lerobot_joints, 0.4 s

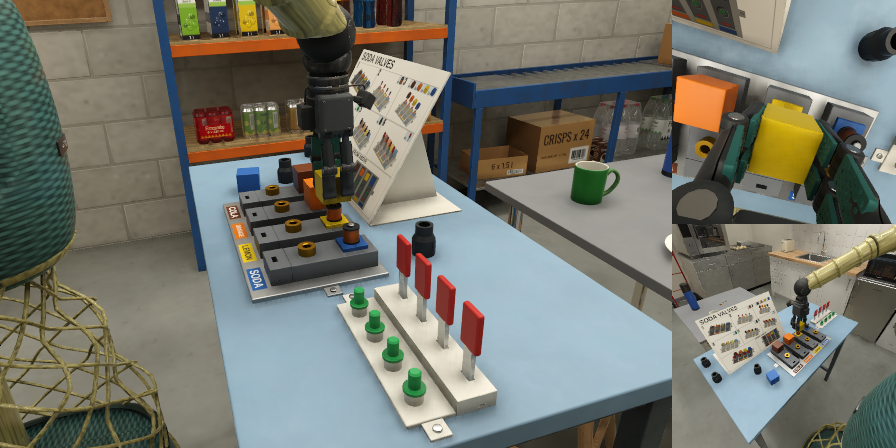R joints 138 41 37 118 -65 -61 52, 643 -222 112, 0 -1 -100, 4 -100 1, 47. Torso joints 592. Base. Camera 445 -998 405, 23 88 -42, 96 -27 -4
{"j1.pos": 137.9, "j2.pos": 41.1, "j3.pos": 36.7, "j4.pos": 118.4, "j5.pos": -65.2, "j6.pos": -61.3, "j7.pos": 52.1, "grip.pos": 42, "t1.pos": 591.8, "forward.pos": 0.0, "left.pos": 0.0, "turn_left.pos": 0.0}

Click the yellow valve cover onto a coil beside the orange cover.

{"j1.pos": 135.2, "j2.pos": 40.5, "j3.pos": 35.7, "j4.pos": 118.8, "j5.pos": -68.0, "j6.pos": -58.5, "j7.pos": 53.7, "grip.pos": 33, "t1.pos": 591.9, "forward.pos": 0.0, "left.pos": 0.0, "turn_left.pos": 0.0}
